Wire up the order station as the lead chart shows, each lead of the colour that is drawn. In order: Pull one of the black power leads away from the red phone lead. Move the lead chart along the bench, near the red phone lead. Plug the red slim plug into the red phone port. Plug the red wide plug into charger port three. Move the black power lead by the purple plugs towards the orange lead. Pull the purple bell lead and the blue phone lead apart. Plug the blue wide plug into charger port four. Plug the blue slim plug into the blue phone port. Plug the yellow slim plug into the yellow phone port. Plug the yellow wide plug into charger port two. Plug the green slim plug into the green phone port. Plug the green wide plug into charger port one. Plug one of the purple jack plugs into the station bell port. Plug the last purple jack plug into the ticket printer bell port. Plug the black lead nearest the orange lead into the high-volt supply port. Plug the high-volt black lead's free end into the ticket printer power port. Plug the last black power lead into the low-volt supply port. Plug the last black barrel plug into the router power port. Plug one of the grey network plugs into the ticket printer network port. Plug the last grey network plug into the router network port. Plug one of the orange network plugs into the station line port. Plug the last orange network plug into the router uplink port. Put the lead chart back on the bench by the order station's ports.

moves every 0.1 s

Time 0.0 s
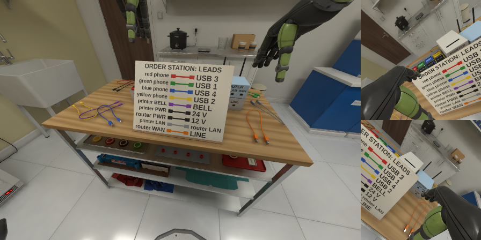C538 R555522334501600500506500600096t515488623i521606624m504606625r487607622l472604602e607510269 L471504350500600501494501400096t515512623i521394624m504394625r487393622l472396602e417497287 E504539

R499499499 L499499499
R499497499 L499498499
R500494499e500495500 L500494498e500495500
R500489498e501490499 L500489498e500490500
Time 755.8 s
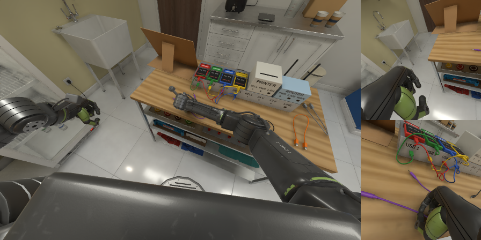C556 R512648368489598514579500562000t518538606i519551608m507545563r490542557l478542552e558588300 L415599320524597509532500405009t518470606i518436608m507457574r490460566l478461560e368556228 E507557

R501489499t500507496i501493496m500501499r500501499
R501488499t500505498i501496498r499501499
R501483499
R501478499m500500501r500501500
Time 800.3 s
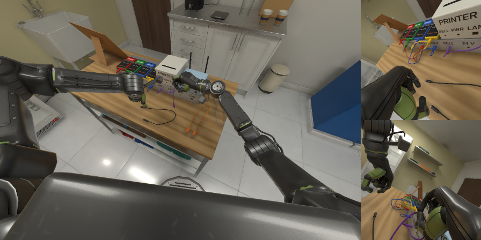C556 R489607374434570527442430542000t518538607i520551609m507545563r490544555l478542551e569602287 L449618355501600497547497412011t517472606i517434608m507457574r490460566l478460559e394543305 E507557

R485488498 L506501485500525513500
R485489499 L506501487500525513500
R486490499 L508501489501525513500e506493504
R486493499 L509502490502525513500
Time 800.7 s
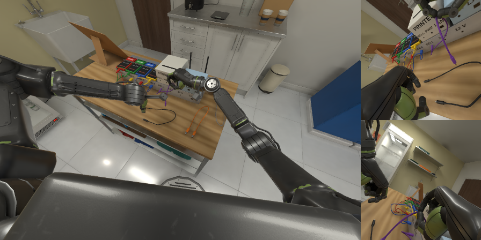C556 R483603374434570527442430542000t518538607i520551609m507545563r490544555l478542551e567600290 L451619350481598501510503401011t517472606i517434608m507457574r490460566l478460559e395541305 E507557

R486493500 L510502491502525514500
R486493500 L510502492502524514500e505506504
R486493500 L511502493503524514500e505509504
R487495499 L512503492504524514500e505511504
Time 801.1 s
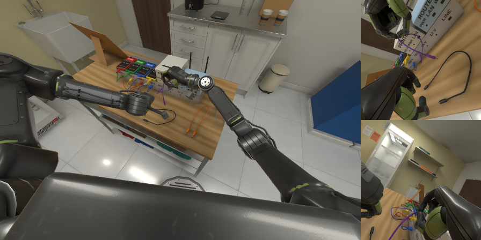C556 R476601375434570527443430542000t518538607i520551609m507545563r490544555l478542551e563598292 L455621347463592515472504404011t517472606i517434608m507457574r490460566l478460559e397542307 E507557

R489495499 L513503493505524514500e505512504
R491495499 L514504494506523514500e504514504
R493495500 L514503495507523514500e506512505
R496498500 L513504495508523515500e505513503
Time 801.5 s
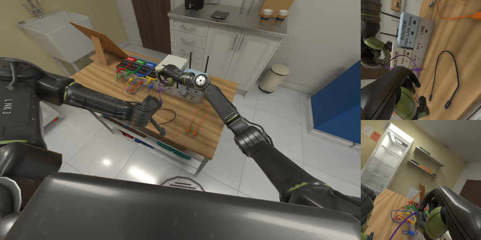C556 R472599375434570527443430542000t518538607i520551609m507545563r490544555l478542551e560597293 L460622346453580537440502420011t517472606i517434608m507457574r490460566l478460559e399547309 E507557

L513504496509522515500e504517502
R501499498 L512505495509522515500e501520499
L511504496510521515500e499519498
L508504501510519514500e498515497
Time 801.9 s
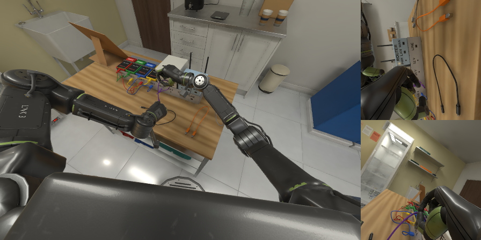C556 R471599375434570527443430542000t518538607i520551609m507545563r490544555l478542551e560597293 L465624345453562563417495444011t517472606i517434608m507457574r490460566l478460559e400555309 E507557

L505503507508516511500e494512494
L500501514505510506500e491507492
L497501516e493501495
L498499511e497498498
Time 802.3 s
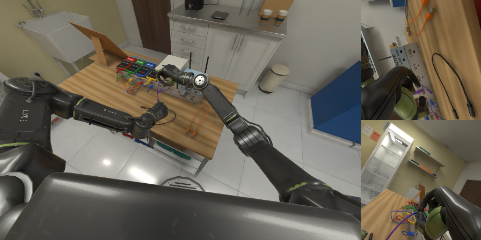C556 R471599375434570527443430542000t518538607i520551609m507545563r490544555l478542551e560597294 L466625351458552575410489457011t517472606i517434608m507457574r490460566l478460559e398558307 E507557

L500499503500500500500e498500499
hold
hold
L501498499
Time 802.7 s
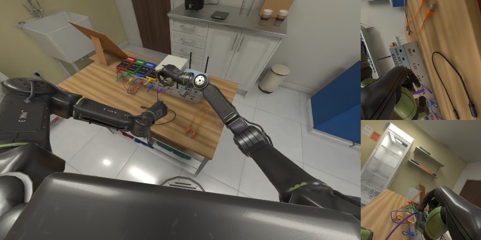C556 R471599375434570527443430542000t518538607i520551609m507545563r490544555l478542551e560597294 L465625352458552575410489457011t517472606i517434608m507457574r490460566l478460559e397558306 E507557

hold
hold
L502499499
hold
L501499499
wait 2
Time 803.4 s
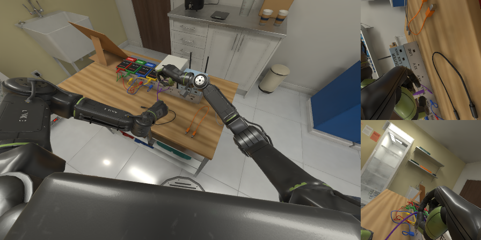C556 R471599375434570527443430542000t518538607i520551609m507545563r490544555l478542551e560597294 L466625352458552575410489457011t517472606i517434608m507457574r490460566l478460559e398558307 E507557

L502499509499500500500t500501500
L503498518498500500500
L504498523497500499500
L503499524497500499500e505491505
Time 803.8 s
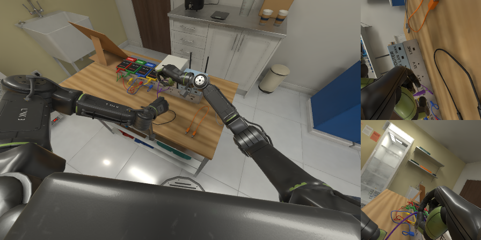C556 R471599375434570527443430542000t518538607i520551609m507545563r490544555l478542551e560597294 L466625359458554573410489457012t517473606i517434608m507457574r490460566l478460559e399557308 E507557

L500499519498500500500
L498499514499500500500
L496500511
L495500509
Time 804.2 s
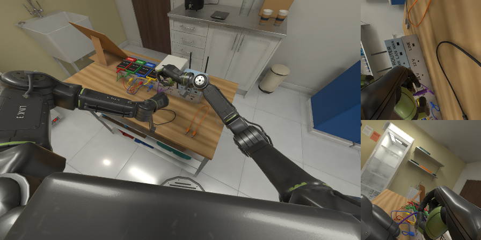C556 R471599375434570527443430542000t518538607i520551609m507545563r490544555l478542551e560597293 L465625367458556572410488457012t517473606i517434608m507457574r490460566l478460559e399554308 E507557

L497500505
hold
hold
hold
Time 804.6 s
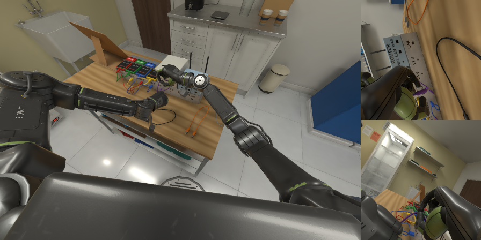C556 R471599375434570527443430542000t518538607i520551609m507545563r490544555l478542551e560597293 L464625368458556572410488457012t517473606i517434608m507457574r490460566l478460559e399555308 E507557

hold
hold
L501499498
hold
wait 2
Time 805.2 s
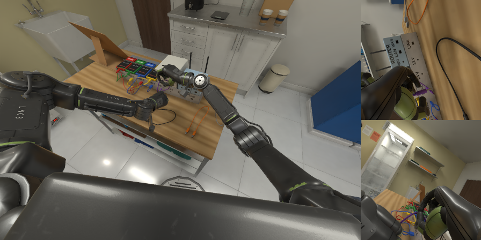C556 R471599375434570527443430542000t518538607i520551609m507545563r490544555l478542551e560597293 L464625368458556572410488457012t517473606i517434608m507457574r490460566l478460559e399555308 E507557

hold
L499499502
L498498505
hold
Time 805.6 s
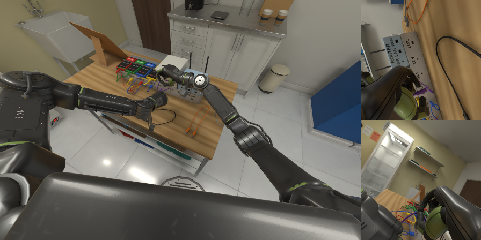C556 R471599375434570527443430542000t518538607i520551609m507545563r490544555l478542551e560597293 L464625369458556572410488457012t517473606i517434608m507457574r490460566l478460559e399554308 E507557

L500498500
hold
hold
L501499499
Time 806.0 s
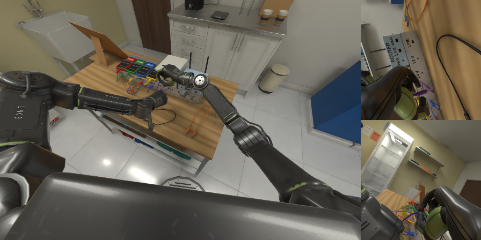C556 R471599375434570527443430542000t518538607i520551609m507545563r490544555l478542551e560597293 L464625370458556572410488457012t517473606i517434608m507457574r490460566l478460559e399554308 E507557

hold
L501499498501500501500
L502499496504501502500
L504498494507501503500
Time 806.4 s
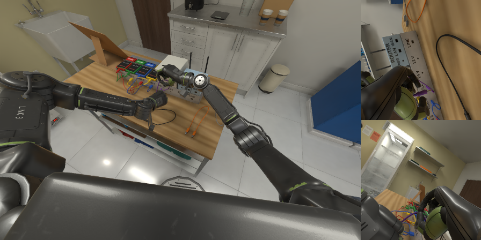C556 R471599375434570527443430542000t518538607i520551609m507545563r490544555l478542551e560597293 L464625369458553573410488457012t517473606i517434608m507457574r490460566l478460559e399555308 E507557

L504498493509501504500
L504498494508501504500
L503499495507501503500
L503499497505501502500
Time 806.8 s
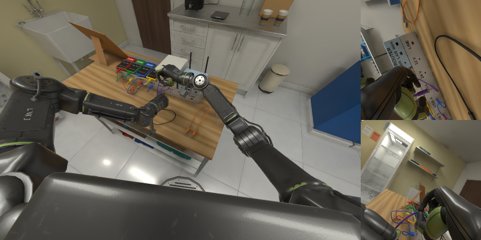C556 R471599375434570527443430542000t518538607i520551609m507545563r490544555l478542551e560597293 L465625367456542580410488457012t517473606i517434608m507457574r490460566l478460559e401559309 E507557

L502499498
hold
hold
hold
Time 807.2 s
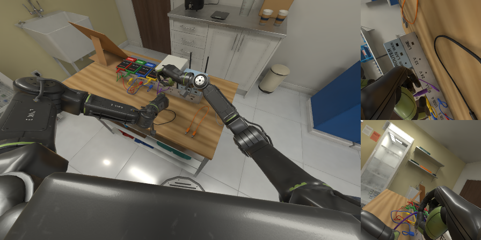C556 R471599375434570527443430542000t518538607i520551609m507545563r490544555l478542551e560597293 L465625367457540581410488458012t517473606i517434608m507457574r490460566l478460559e401559309 E507557

hold
hold
hold
L501499499502500501500
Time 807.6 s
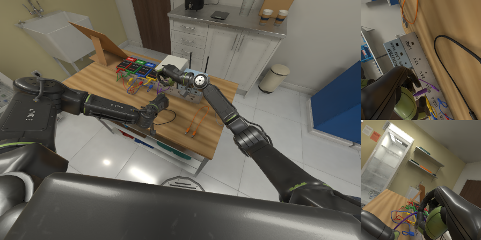C556 R471599375434570527443430542000t518538607i520551609m507545563r490544555l478542551e560597293 L465625367457540580410488457012t517473606i517434608m507457574r490460566l478460559e401559309 E507557

L501499500504500502500e505501503
L502499501505500502500
L502498502505501502500
L501499502
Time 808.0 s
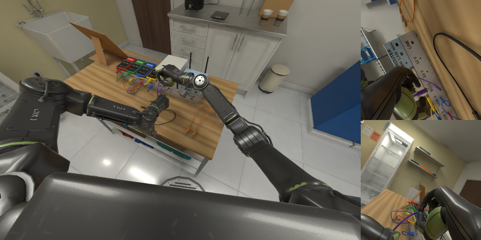C556 R471599375434570527443430542000t518538607i520551609m507545563r490544555l478542551e560597293 L466625368456534583410488457012t517473606i517434608m507457574r490460566l478460559e403561310 E507557

L499499502
L500498501
hold
hold
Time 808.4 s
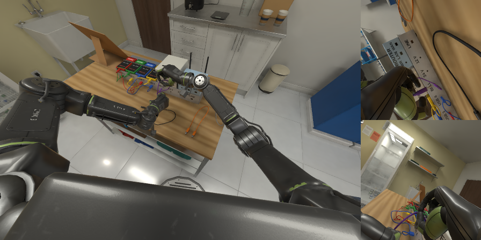C556 R471599375434570527443430542000t518538607i520551609m507545563r490544555l478542551e560597293 L465624369456533583410488457012t517473606i517434608m507457574r490460566l478460559e402560310 E507557

hold
L501499498
Lt500495500i501505500
hold
Li501505500
Lt500498500i500505500
